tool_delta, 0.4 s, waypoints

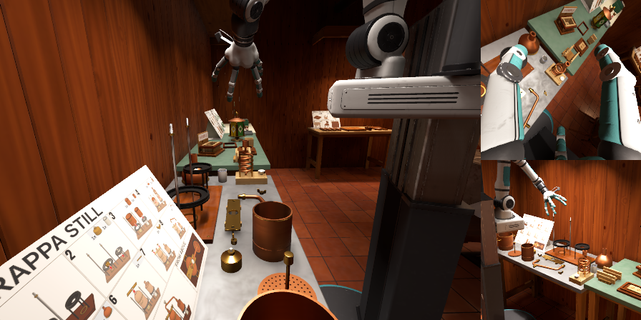R -2 -68 820, -9 68 73, 99 11 1, 158, tips 0 -90 147, 85 -28 147, 53 73 147, -53 73 147, -85 -28 147. Base. Camera 425, 0 26 96, 100 2 0

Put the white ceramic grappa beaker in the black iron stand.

R499499498500500500500 B500487500
